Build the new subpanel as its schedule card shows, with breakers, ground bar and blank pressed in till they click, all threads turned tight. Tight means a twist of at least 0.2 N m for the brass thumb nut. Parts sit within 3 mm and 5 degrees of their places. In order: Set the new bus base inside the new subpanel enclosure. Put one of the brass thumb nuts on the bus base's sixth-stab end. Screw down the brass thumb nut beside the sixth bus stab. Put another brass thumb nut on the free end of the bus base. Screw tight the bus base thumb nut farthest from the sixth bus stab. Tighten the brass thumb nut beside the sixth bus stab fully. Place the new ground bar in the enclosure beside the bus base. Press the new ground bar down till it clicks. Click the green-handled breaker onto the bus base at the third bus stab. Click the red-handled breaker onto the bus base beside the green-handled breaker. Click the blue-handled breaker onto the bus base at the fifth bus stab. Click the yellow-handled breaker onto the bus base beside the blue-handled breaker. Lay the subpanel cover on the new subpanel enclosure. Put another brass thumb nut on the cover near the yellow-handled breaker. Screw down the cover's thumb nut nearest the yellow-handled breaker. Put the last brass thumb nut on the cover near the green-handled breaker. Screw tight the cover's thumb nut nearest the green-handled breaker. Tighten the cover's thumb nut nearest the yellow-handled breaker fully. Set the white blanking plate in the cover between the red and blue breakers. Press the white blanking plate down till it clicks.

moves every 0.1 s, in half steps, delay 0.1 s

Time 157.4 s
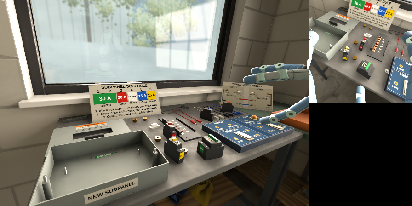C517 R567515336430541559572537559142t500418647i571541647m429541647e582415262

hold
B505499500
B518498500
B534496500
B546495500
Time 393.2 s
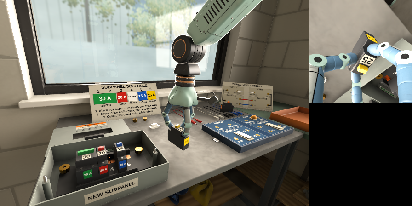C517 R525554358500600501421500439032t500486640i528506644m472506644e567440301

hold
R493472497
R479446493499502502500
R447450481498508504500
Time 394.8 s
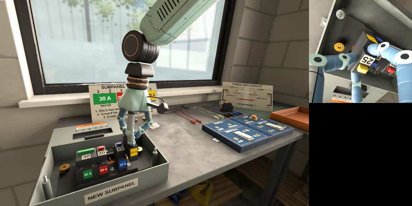C517 R486556344491599496411490456032t500486640i528506644m472506644e553446307

hold
R496514498499502502500
R493528497
R495534498
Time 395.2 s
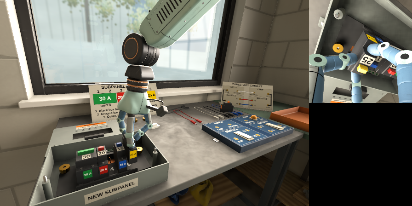C517 R486558344490599496410489457032t500486640i528506644m472506644e553446307

R498534499
R500532500
R500530500
R503536499
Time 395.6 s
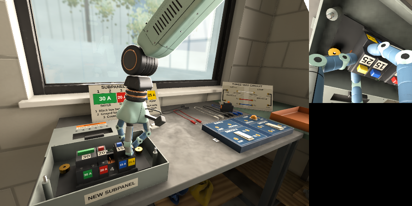C517 R485564344489599496410488457032t500486639i528505643m472506644e550448309

R503546499i475497491
R504546500m524497492
R504544500i476497494
hold
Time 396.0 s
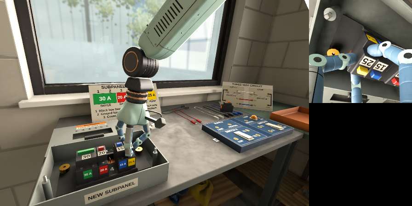C517 R485565344488599496410487457032t500485639i528505640m472506640e549448309

Rm523497495
R504540500
R504528500
R504514500
R504500500i477497495
R502492501m524496493
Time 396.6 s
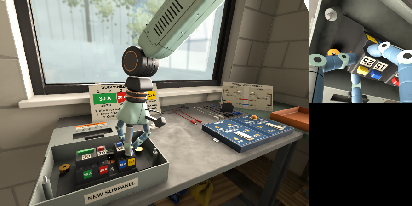C517 R485564344489599496410488457032t500485640i527506642m472506642e549448309

R502492501i476496492
hold
Rm525496490
hold
Rt500499500i477494490m524494490
R502500501t500493503i484498494m516498494
R502504501t500480506i499507500m501506500
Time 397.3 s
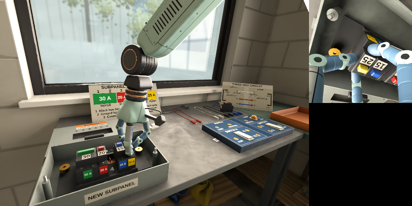C517 R485563344490599495410489457032t500486639i528506644m472506644e550448309

Rt500472506i511513502m490513502
R501500498t500478504i513515503m488514503
R499484497i513516502m488515502
R498466499i510512501m491512501
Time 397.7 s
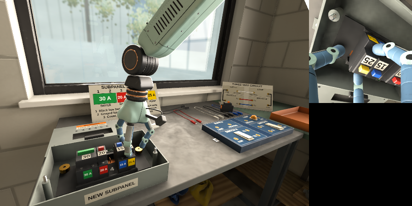C517 R486563344490599496410489457061t500459646i534515646m466516646e550448309

R500454500i502504500m498504500
R500456500t500499500i498499500m501499500
R500472500i497497500m503497500
hold
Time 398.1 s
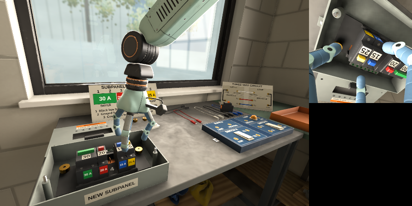C517 R485555344490599496410489457078t500456647i541525647m459525647e553445306

hold
hold
R477498516499526497500t500512500i490494500m510494500
R452496533500554496500
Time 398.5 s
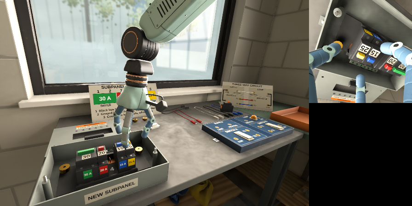C517 R485554344490599496409489460074t500455647i539523647m461523647e554445306

R437498542502568496500t500512500i489494500m510494500
R434500545503574499500t500504499i495497499m505497499
R433500547503576499500t500516495i481489493m519489493
R432502549502576501500t500503499i496498499m504498499
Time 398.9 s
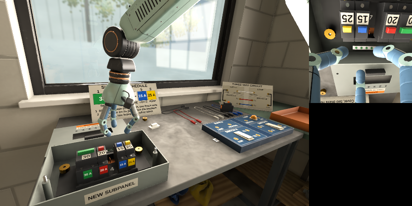C517 R472553354492600501401492510047t500469646i528516646m472516646e545450311

R433502547504576502500t500514495i482490492m517490492
R434502545503576503500t500495503i504502503m496502503
R434502545504576506500t500506498i492495497m509495497
R437506544504574506500t500493504i509505505m491505505
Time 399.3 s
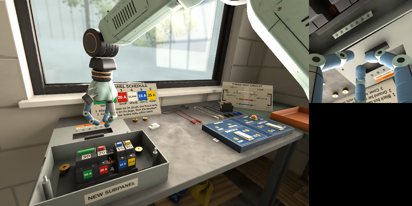C517 R457554364493599507422490562025t500477645i517510643m483510643e533460317

R449516536505560504500t500495502
R462524527503544503500
R480518515503524503500i504502501
R494506504501508503500
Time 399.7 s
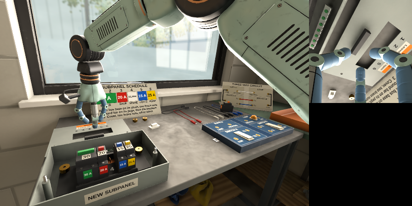C517 R447557371494599512453487587038t500473647i523513647m477513647e523470321

hold
hold
R498526504
R498550505
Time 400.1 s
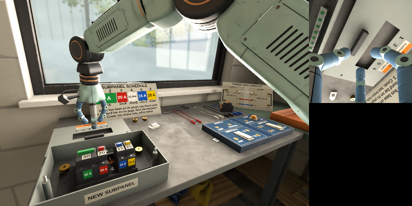C517 R446558371493599512455486588039t500472647i524514647m476514647e523471321

R498556505
R496550505
R498546505
R498538505
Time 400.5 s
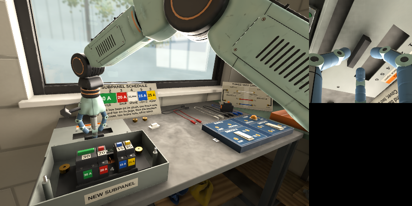C517 R446570373494599512455486588039t500472647i524514647m476514647e520475323

R499522502
R500506500
Rt500504500i495497500m505497500
hold
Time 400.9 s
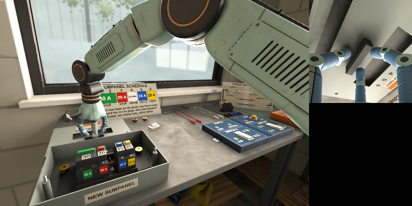C517 R446573373494599512455486588039t500473646i524514647m476514647e519478324

Rt500504501i495497500m505497500
Rt500504501i495497500m505497500
Rt500504501i495497500m505497500
Rt500505500i495497500m505497500
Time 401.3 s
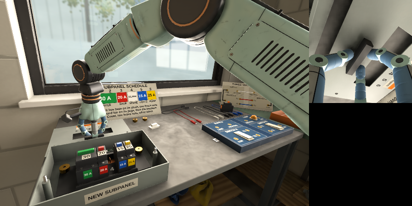C517 R446573373494599512455486588025t500479647i518510647m483510647e519478324

Rt500506500i495497500m505497500
Rt500501499i495497499m505497499
Rt500500499i494496499m506496499
Rt500509497i490494495m510494495
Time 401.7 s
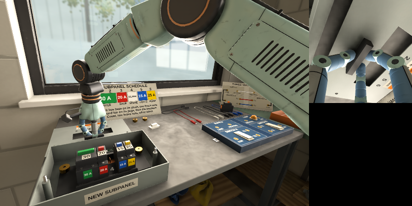C517 R446573373494599512455486588018t500481647i514508647m487508647e519478324

R500502500t500523489i476485482m524485482
Rt500534479i465479466m535478466
R500498500t500536475i467477463m534477463
R499484502i468477465
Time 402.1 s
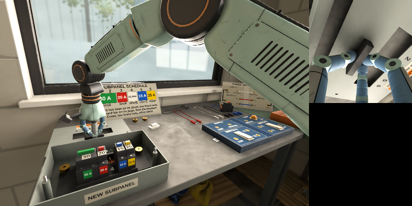C517 R446573373494599512454487588007t500484646i505508644m495508644e519478324

R499468502502502501500
R500450500
R500446500
R500460500
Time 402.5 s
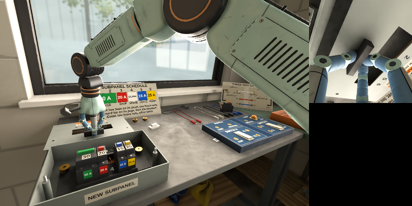C517 R446567373494599512455487588007t500485646i505508644m495508644e520476323

hold
hold
hold
R502464496
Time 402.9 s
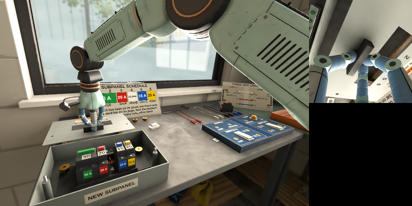C517 R446564373494599512455487588007t500485646i505508644m495508644e521475323

R508434486
R530438452504500502500
R549460419
R559478402504500502500
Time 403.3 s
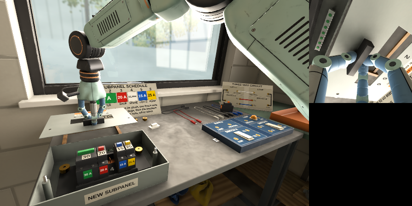C517 R450554366494599513455486588007t500485645i505509644m495509644e525467319

R563488399504502502500
R565494398
R563496399502502501500
R563496399
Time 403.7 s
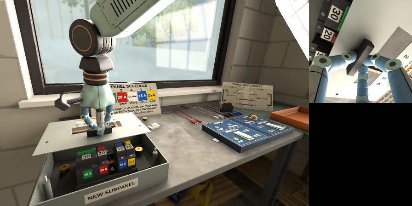C517 R463552344493599515456484588007t500485645i505509644m495509644e539452308

R558496403502502501500
R546510426
R529522456
R511518481
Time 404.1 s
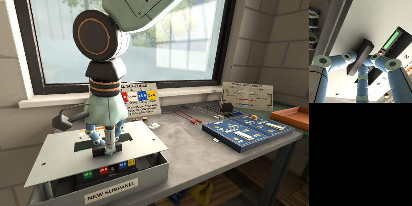C517 R474554326492598516457483589007t500485645i505509644m495509644e551445300

R502504495
hold
hold
R500508500505500502500
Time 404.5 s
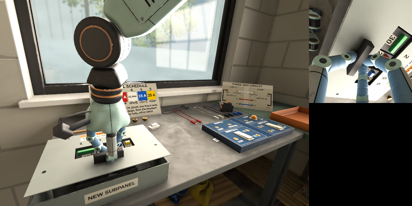C517 R475555325492599515457483589007t500485645i505509644m495509644e551444299

R501520498507500503500
R501524498
R500520500
R500512500
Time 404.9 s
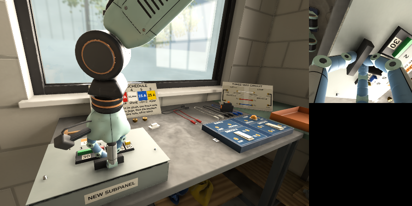C517 R475560324491598517457481588007t500485645i505509644m495509644e549445300

hold
hold
R500498500500500500500t500533478i468477466m532477465
Rt500524485i477482478m523482477
R500496500t500506496i497494495m503494495
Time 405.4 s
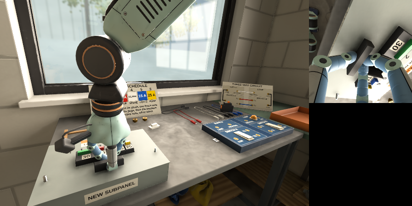C517 R475561324492598517457481589007t500485645i505509644m495509644e548446300

R502494501t500492501i513504502m486504502
R502478501t500490501i516505502m484506502
R501460498t500491501i518505503m482506503
R501454498t500496501i510502502m490502502
